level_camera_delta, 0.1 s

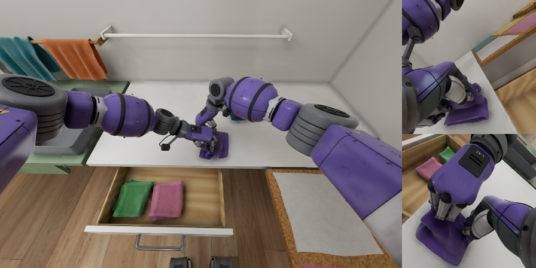R 40 506 406, 34 94 0, -94 34 0, 1, tips 17 35 125, 21 52 126, 4 49 127, -12 47 121. L 36 505 322, 34 94 1, -94 34 -1, 0, tips 13 -37 124, 21 -52 126, 2 -50 127, -12 -47 122. Base. Head 0 52. Camera 1356, 0 78 62, 100 0 0

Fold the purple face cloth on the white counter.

R499504500500500508499t503540479i497473486m501486492 L498505500500501508500t508460479i498524488m503515491r500500500 B500500500 E500500
